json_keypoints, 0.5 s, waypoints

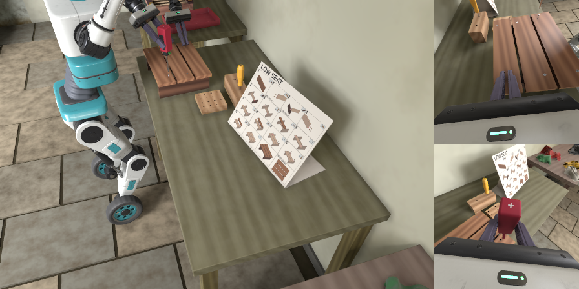R 343 -174 280, 39 -66 -64, -87 -50 0, 42. L 522 80 118, -6 -71 -70, -100 9 0, 9. Base. Camera -66 -1476 998, 32 64 -70, 90 -44 0
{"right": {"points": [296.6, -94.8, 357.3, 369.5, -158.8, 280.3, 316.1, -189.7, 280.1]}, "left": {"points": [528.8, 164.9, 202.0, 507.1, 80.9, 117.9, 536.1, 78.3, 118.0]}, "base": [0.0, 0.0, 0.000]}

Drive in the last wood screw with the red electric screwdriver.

{"right": {"points": [298.5, -82.6, 340.7, 365.0, -150.8, 264.0, 323.8, -174.6, 264.2]}, "left": {"points": [528.6, 164.2, 194.3, 506.5, 81.3, 109.1, 535.9, 78.8, 109.1]}, "base": [0.1, 0.0, 0.000]}
